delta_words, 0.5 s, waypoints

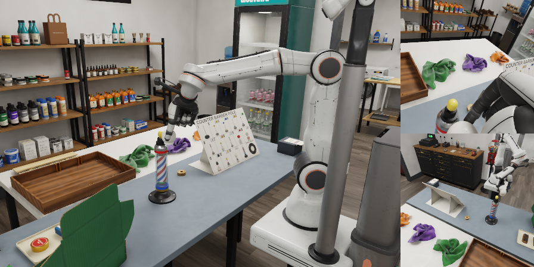R -116 390 1172, -32 95 1, 5 1 100, 30, tips 22 32 176, 21 101 178, 9 64 89, -14 61 79, -31 59 72. Base. Camera 714, 0 32 95, 100 -1 0

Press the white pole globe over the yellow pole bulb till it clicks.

R left 2 up 36 away 62 tipaway 1 cw 8 close 15t502525494i503475494m500500500r499500500l501500500 B500500500
